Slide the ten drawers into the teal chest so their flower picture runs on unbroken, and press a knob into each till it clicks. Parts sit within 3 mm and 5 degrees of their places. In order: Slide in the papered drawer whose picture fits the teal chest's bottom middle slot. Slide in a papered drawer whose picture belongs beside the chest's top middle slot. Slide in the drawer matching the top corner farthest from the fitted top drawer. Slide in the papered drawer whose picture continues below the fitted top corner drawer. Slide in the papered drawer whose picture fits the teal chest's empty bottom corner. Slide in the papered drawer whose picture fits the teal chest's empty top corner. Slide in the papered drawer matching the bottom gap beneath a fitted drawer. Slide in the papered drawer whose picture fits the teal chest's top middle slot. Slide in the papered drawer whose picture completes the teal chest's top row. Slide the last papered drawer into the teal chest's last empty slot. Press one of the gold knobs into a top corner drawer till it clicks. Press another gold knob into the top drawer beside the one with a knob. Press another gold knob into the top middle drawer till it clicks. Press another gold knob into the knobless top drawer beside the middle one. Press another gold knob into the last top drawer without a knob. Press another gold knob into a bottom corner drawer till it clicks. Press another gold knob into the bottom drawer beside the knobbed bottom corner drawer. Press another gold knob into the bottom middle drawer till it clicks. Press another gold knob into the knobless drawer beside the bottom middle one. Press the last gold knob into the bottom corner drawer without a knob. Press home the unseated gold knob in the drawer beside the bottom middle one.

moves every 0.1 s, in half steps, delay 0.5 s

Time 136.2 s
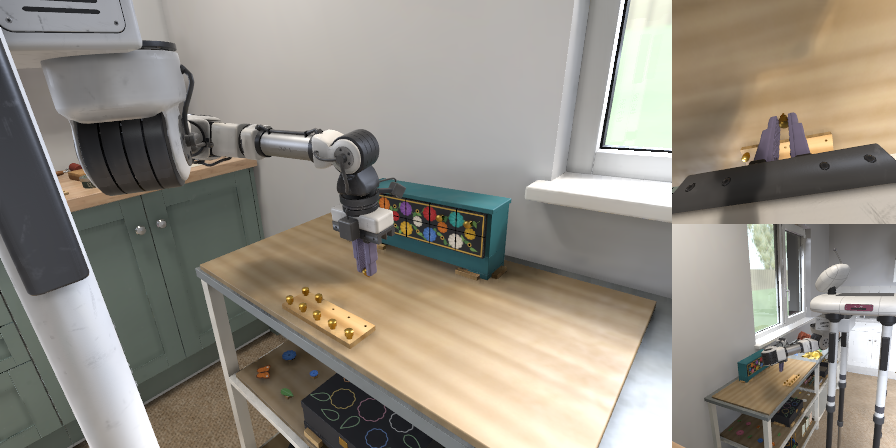C522 R511590412509599510571501430013e427525450

R540454579553500450500e475528490
R524460560539500461500e475520492
R513474539526500474500
R505490520513500487500
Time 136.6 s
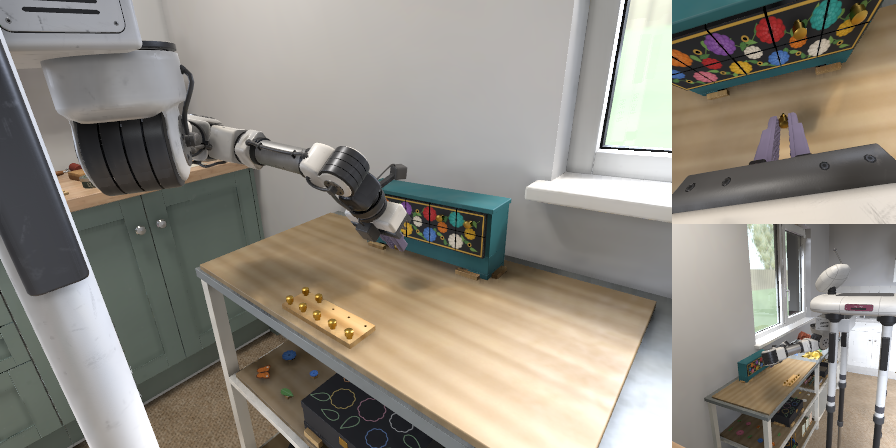C522 R528584428546576546571500429013e427526450

R501498508
hold
hold
R500500500
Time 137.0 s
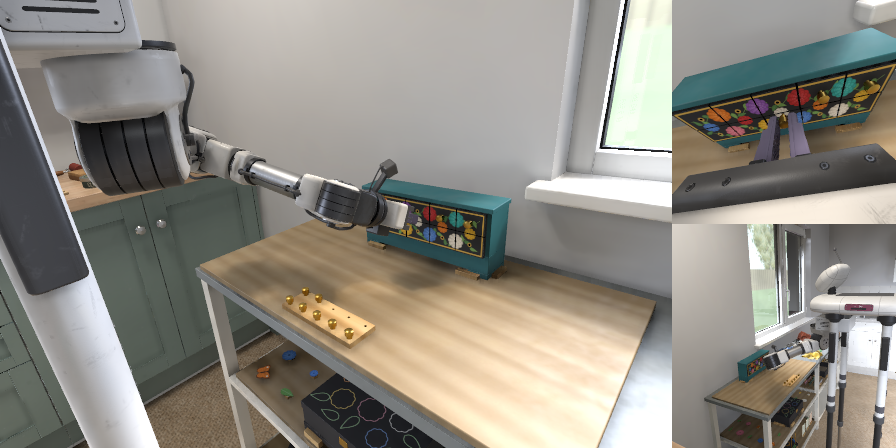C522 R536575443565537566571500430013e422532448

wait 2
R504498504
R506498506
R504500506
R502500504
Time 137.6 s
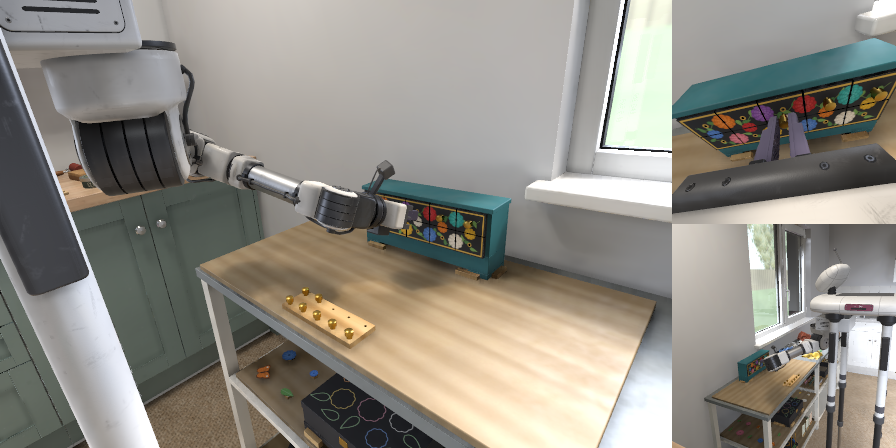C522 R536575444566535567571500430013e421533448

R504500504
R506500506
R507500508
R509500509
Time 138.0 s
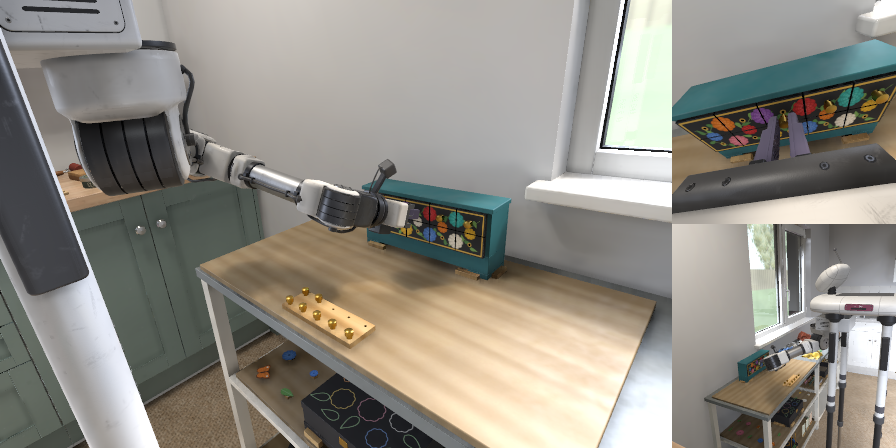C522 R537575444566535566571500430013e422532448

R509500507
R507500508
R507500508500500498500
hold
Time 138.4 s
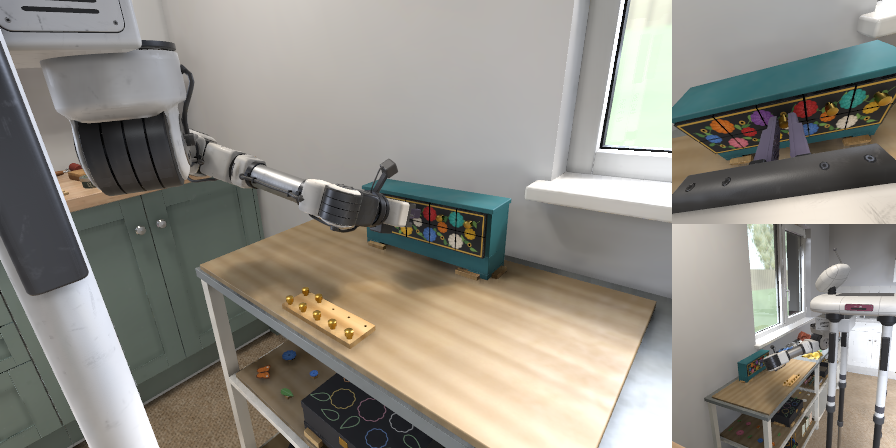C522 R537575445566535566571500430013e422533448

hold
R502500504
R500500500500500500515
hold
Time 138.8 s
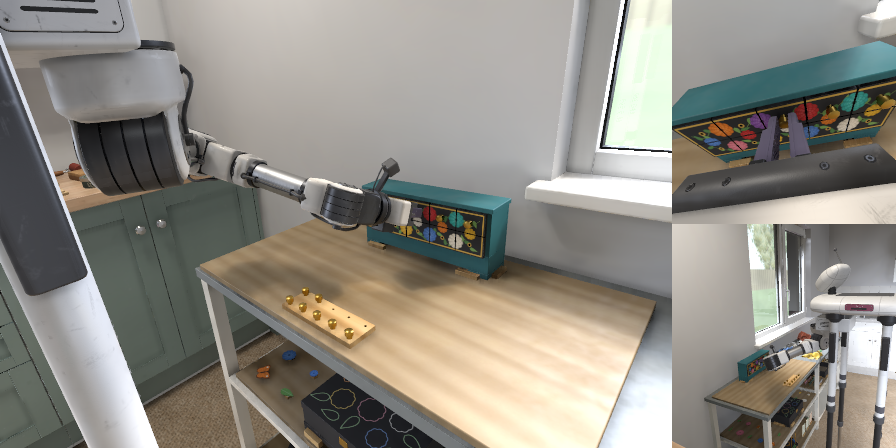C522 R538575446566535566571500429013e422533448

hold
hold
hold
hold
R498500498e502494502
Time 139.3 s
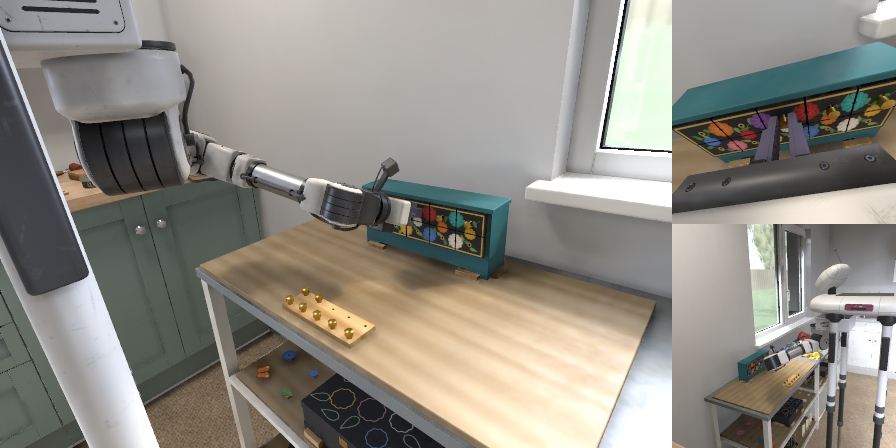C522 R538575446566536566571499429013e422533448

R487502489498500502500e496492500
R472508476492500507500e490492497
R449524466478500522500e474472498
R433540459465500537500e468452500
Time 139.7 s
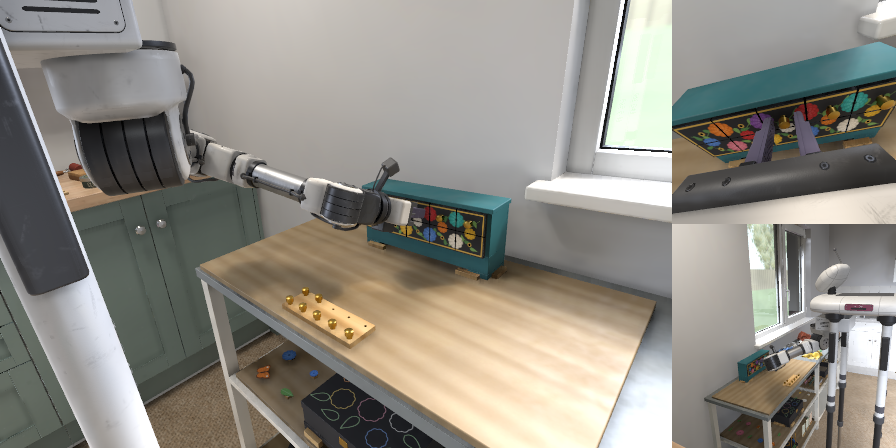C522 R538575446566535566571499429028e422533448

R423548459455500547500e470434500
R421550464450500552500e474432498
R419546468448500552500
R419542468446500552500
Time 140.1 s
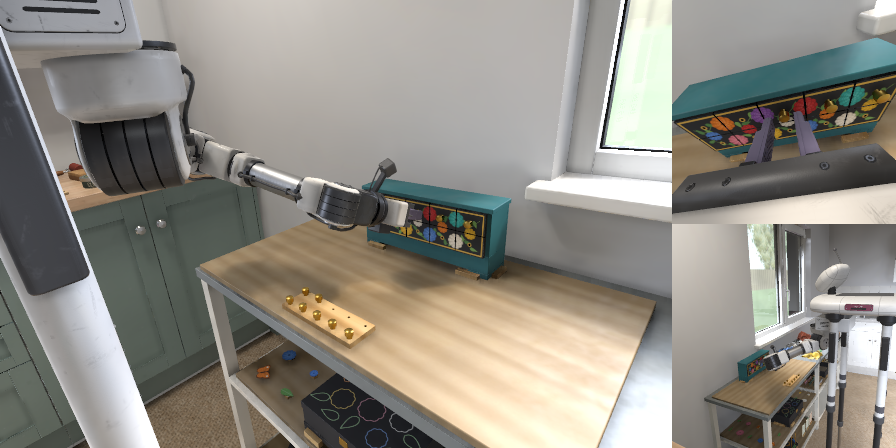C522 R534576443565541565571499430028e419530448

R417538466446500554500e500440496
R415534462446500554500e508454497
R409526459448500552500e502472498
R402518453448500552500e498486500
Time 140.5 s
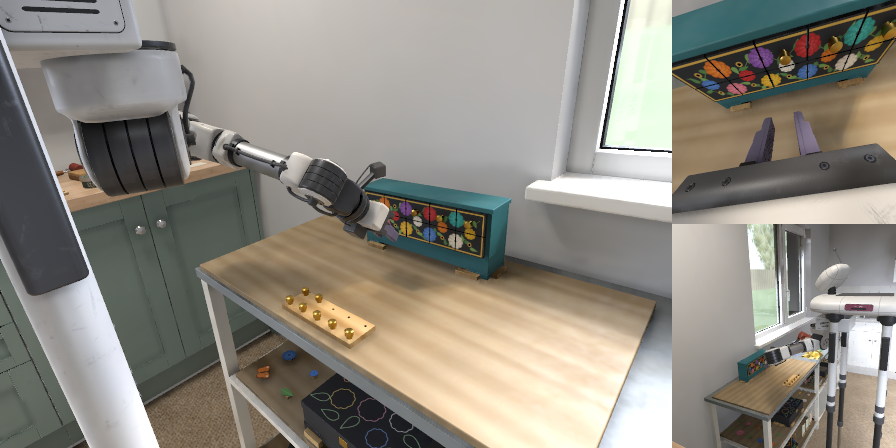C522 R520585435548573548571500430028e415520448

R400510443451500548500e498496498
R407502439459500541500
R432498453474500526500
R462498471487500513500
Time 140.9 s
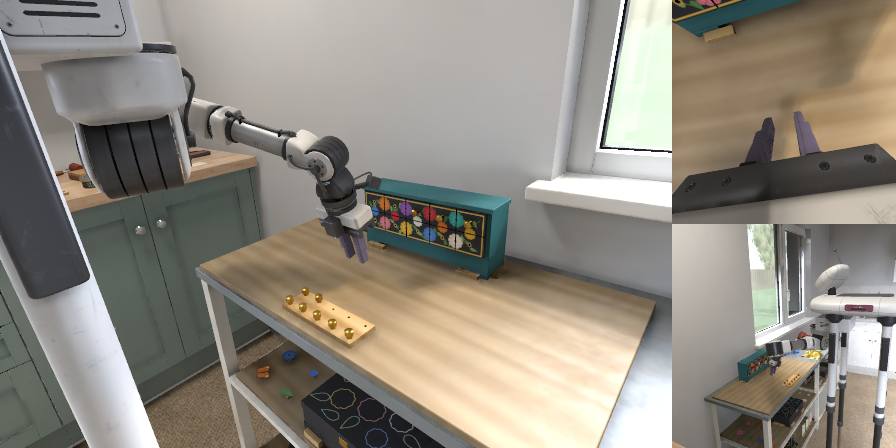C522 R500594427510599510571500430028e412507447

R485502487
R496502496
R500500500
hold
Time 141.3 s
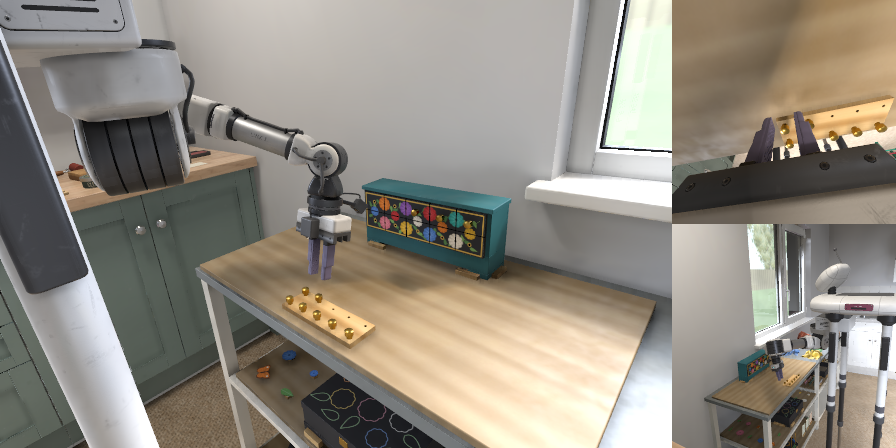C522 R480595415479595479571500430028e410507446

R500502500
R500512500
R502522502
R502524502
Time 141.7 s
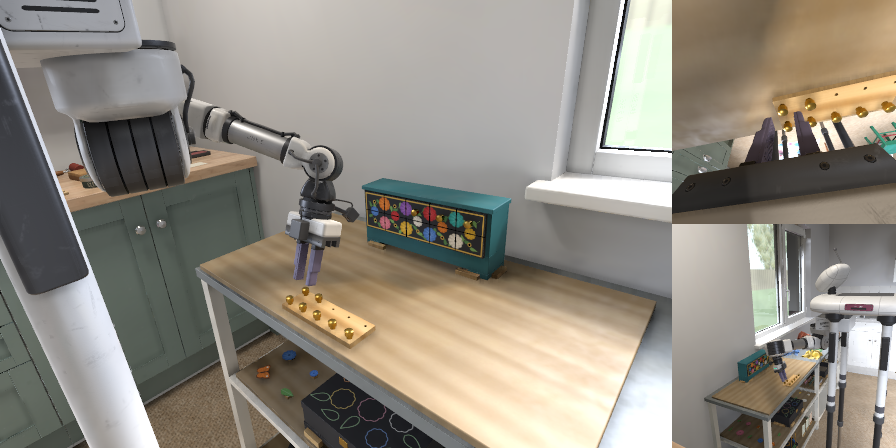C522 R477595413476594476571500430028e409507446

R500520500
R500512500
R500506500500500500472
hold
R500502500
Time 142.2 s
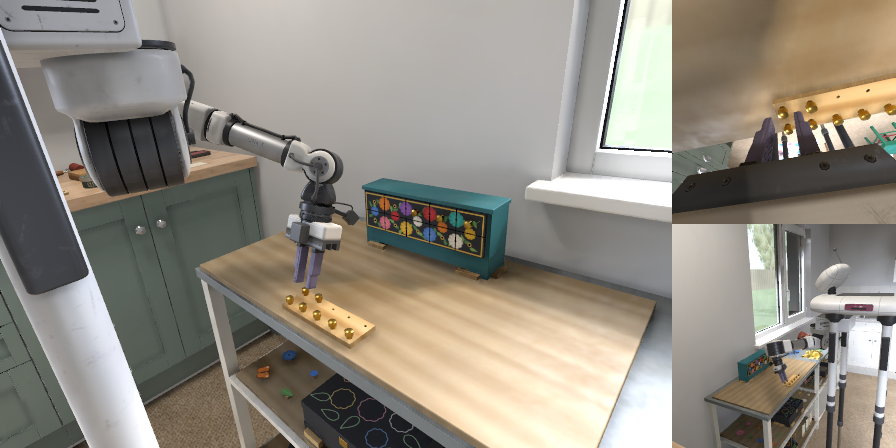C522 R477597413476594476571500430028e410509446

hold
hold
hold
R500498500
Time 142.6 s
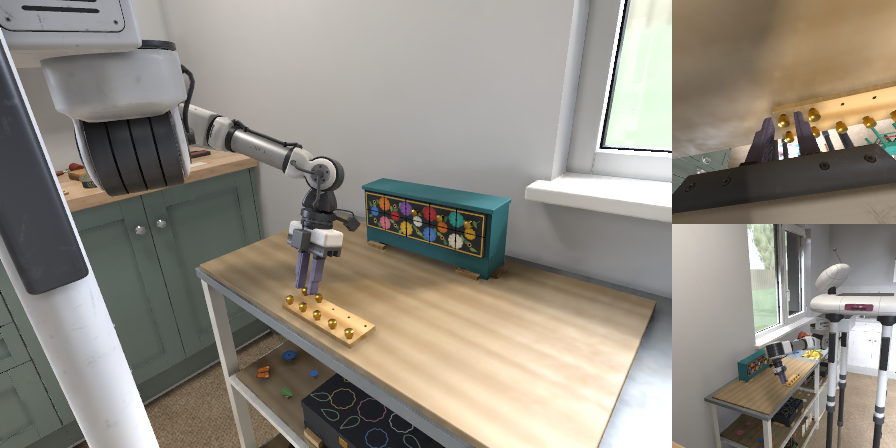C522 R477600413476594475571500430028e411511446

R500488500
R500478502502500500500
R503476508506500494500
R509476519513500487500
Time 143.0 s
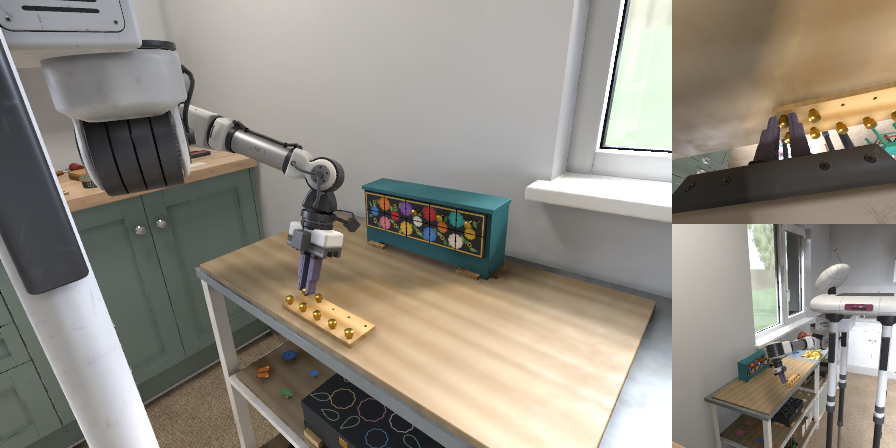C522 R477601413476594476571500430013e411511446

R530478548528500472500e469468484
R554476574543500457500e464470479
R573474587552500448500
R583472588554500446500
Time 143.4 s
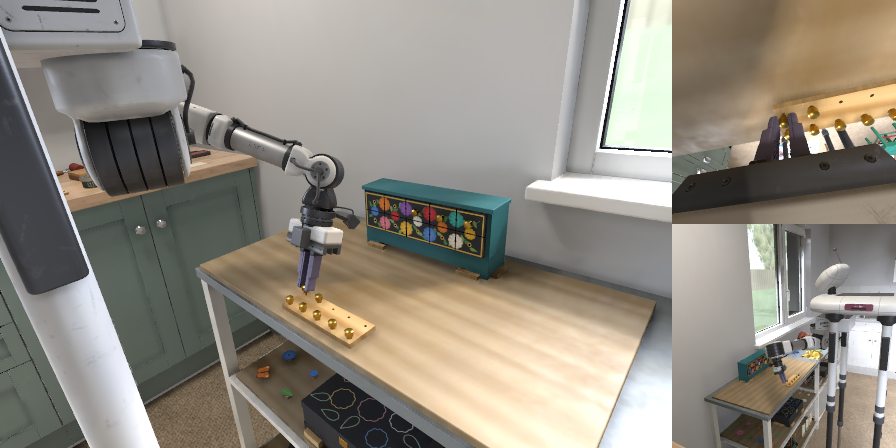C522 R478598413476594477571500430013e409509446

R588468584556502444500
R590464578558502442500
R589460572558500442500
R591458566556500442500e491606493
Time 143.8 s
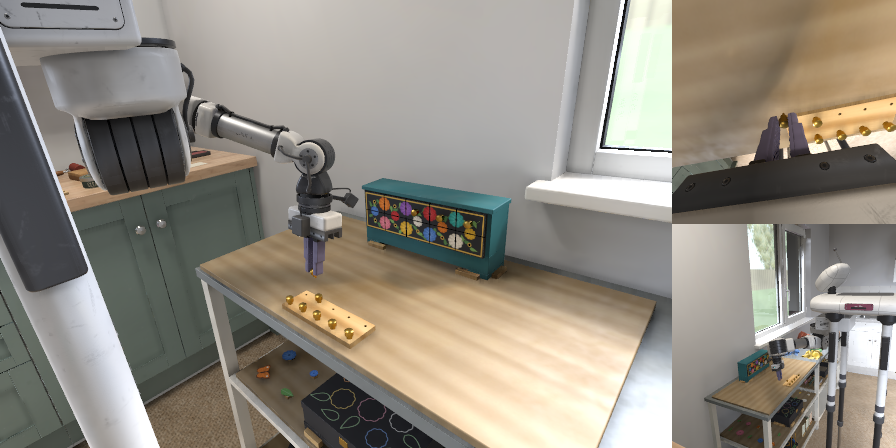C522 R484594423495600495571500430013e404504443

R588456556554500444500e505614492
R583456544552500448500e515620489
R560464528541500461500
R537478513526500474500
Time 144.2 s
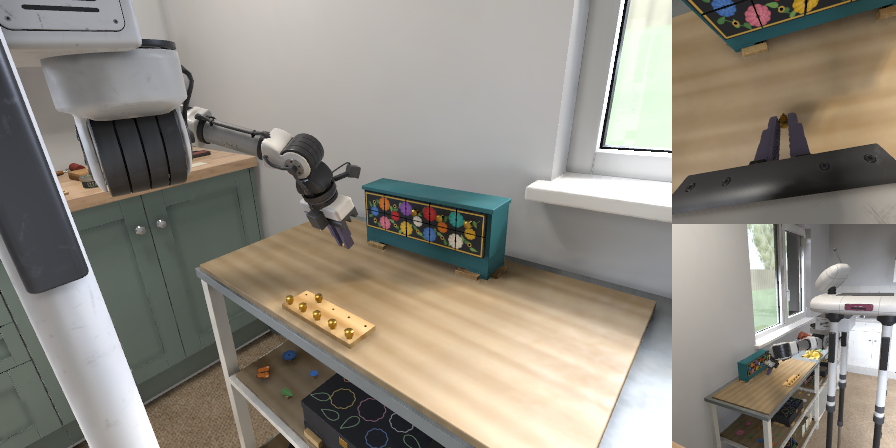C522 R504586442538584538571500429013e397515440

R516490505513500487500
hold
hold
hold
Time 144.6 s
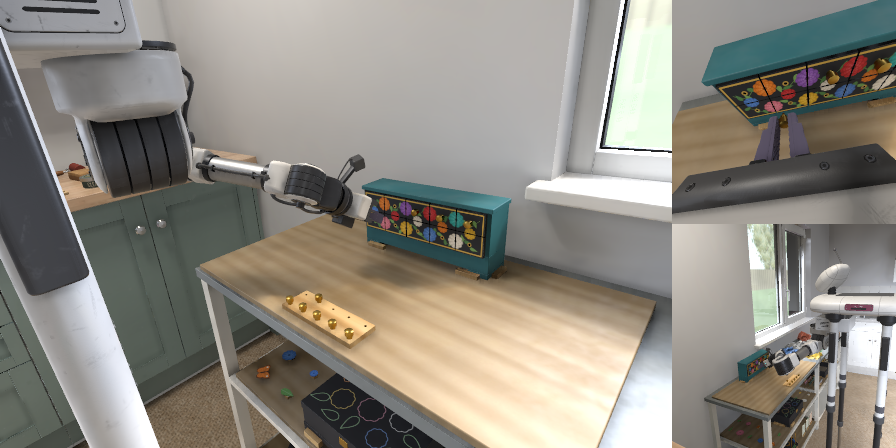C522 R520578453561550561571500429013e398533439

hold
R502500500
R506500504498500498500
R506500506
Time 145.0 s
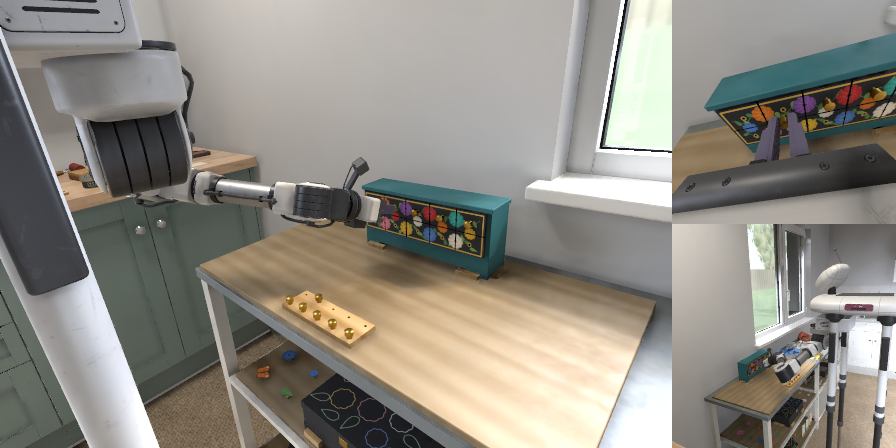C522 R525575454566534567571500429013e399542437

R504500506
R504500504
R504500504
R506500506
R507498508
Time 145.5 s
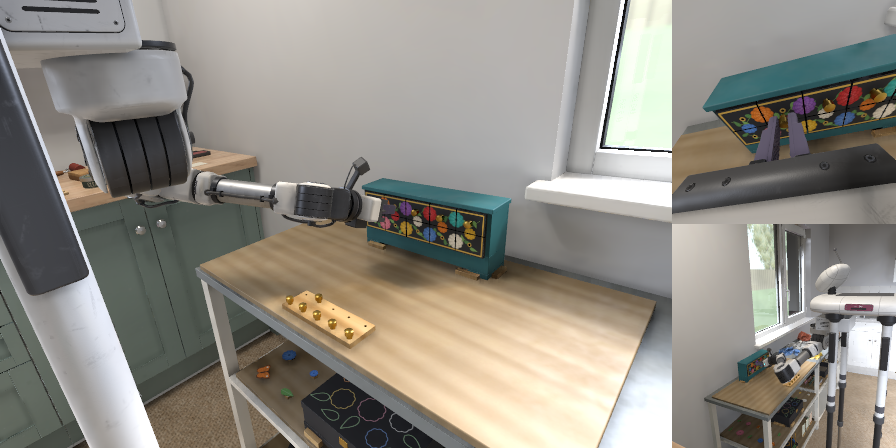C522 R526575455566535566571499429013e400542437

R509498509
R509500509
R507500508
hold
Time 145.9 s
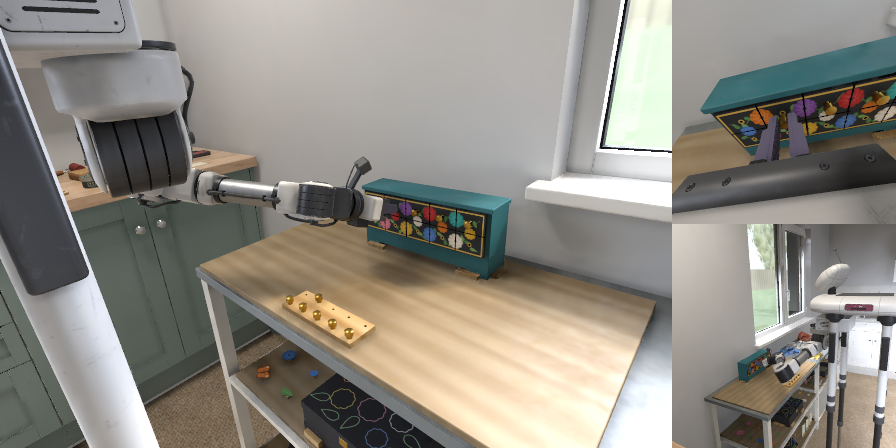C522 R526575456566535566571499429013e400542437

hold
R502500502
R500502500502500498515
hold
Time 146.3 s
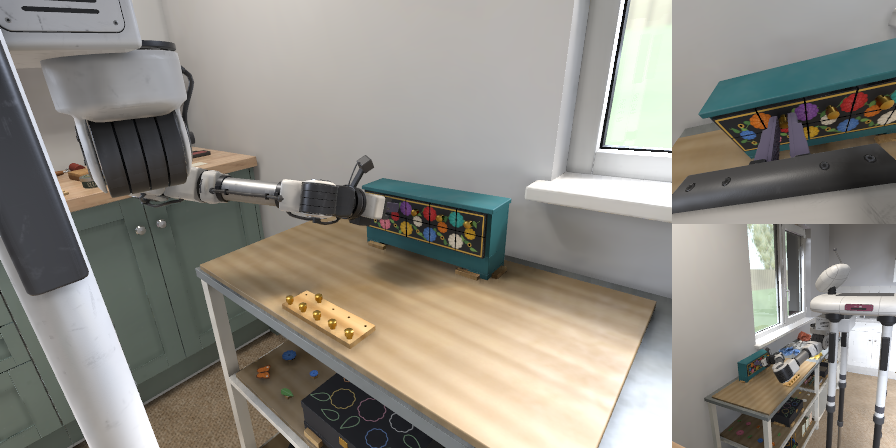C522 R527575457566535566571499429013e401542438

hold
hold
hold
hold
R498500498
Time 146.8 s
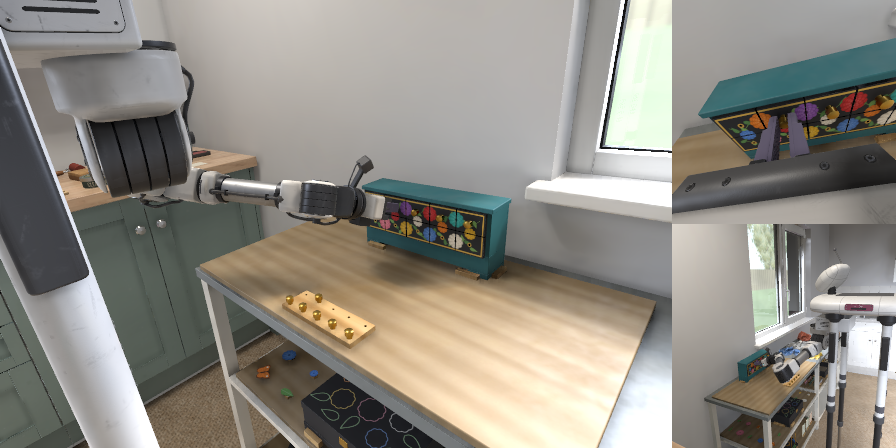C522 R527575457567534566571499429013e401543438

R485500487498500502500e492490499
R470506474494500506500e482482495
R447524464483500517500e470456496
R427544461468500532500e466428498
